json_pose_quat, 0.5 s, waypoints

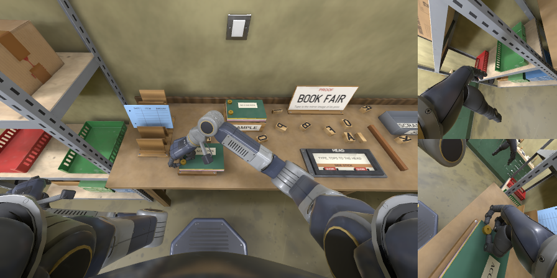R 375 104 54, 0 0 -100, -16 99 0, 10, tips 9 30 106, 27 65 109, 6 45 69, -10 42 62, -22 40 56. L 227 544 85, -7 34 -94, -85 -51 -13, 96, tips 15 12 123, 21 -106 124, 4 -106 125, -13 -107 122, -28 -104 102. Base. Head 0 56. Camera 104 1 628, 56 0 -83, 0 -100 0
{"right": {"position": [0.375, 0.104, 0.054], "rotation": [0.002, 0.081, -0.997, 0.000], "gripper": 0.010, "thumb": [0.009, 0.030, 0.106], "index": [0.027, 0.065, 0.109], "middle": [0.006, 0.045, 0.069], "ring": [-0.010, 0.042, 0.062], "little": [-0.022, 0.040, 0.056]}, "left": {"position": [0.227, 0.544, 0.085], "rotation": [0.135, -0.862, 0.475, 0.112], "gripper": 0.096, "thumb": [0.015, 0.012, 0.123], "index": [0.021, -0.106, 0.124], "middle": [0.004, -0.106, 0.125], "ring": [-0.013, -0.107, 0.122], "little": [-0.028, -0.104, 0.102]}, "base": [0.000, 0.000, 0.000], "head": [0.001, 0.977]}

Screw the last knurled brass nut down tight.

{"right": {"position": [0.374, 0.104, 0.055], "rotation": [0.002, 0.079, -0.997, -0.002], "gripper": 0.000, "thumb": [0.012, 0.040, 0.104], "index": [0.025, 0.053, 0.105], "middle": [0.006, 0.045, 0.068], "little": [-0.022, 0.040, 0.057]}, "left": {"position": [0.227, 0.543, 0.085], "rotation": [0.138, -0.860, 0.479, 0.110]}}
